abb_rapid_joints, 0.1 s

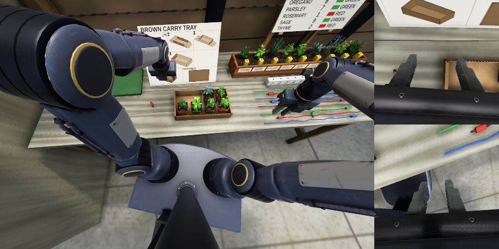R joints 6 3 -7 110 -21 65 -3, 359 -337 162, 0 0 -100, 0 -100 0, 26. L joints -66 26 -66 113 -3 36 15, 463 196 157, 36 7 -93, 19 -98 0, 61. Torso joints 452. Base. Camera 29 10 642, 38 7 -92, 18 -98 0
T_ROB_R: MoveAbsJ [5.7,2.9,-6.5,109.7,-21.4,64.8,-3.3], vmax, fine, tool0;
T_ROB_R: g_MoveTo 26.4;
T_ROB_L: MoveAbsJ [-66.2,25.7,-66.4,112.9,-2.5,35.7,15.3], vmax, fine, tool0;
T_ROB_L: g_MoveTo 61.2;
Set_torso [452.3];
Set_base [0.0,0.0,0.0];

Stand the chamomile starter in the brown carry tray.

T_ROB_R: MoveAbsJ [5.7,2.9,-6.5,109.6,-21.5,64.9,-3.3], vmax, fine, tool0;
T_ROB_L: MoveAbsJ [-61.1,21.2,-68.4,113.3,-3.6,34.4,7.4], vmax, fine, tool0;
Set_base [0.0,-0.2,0.0];
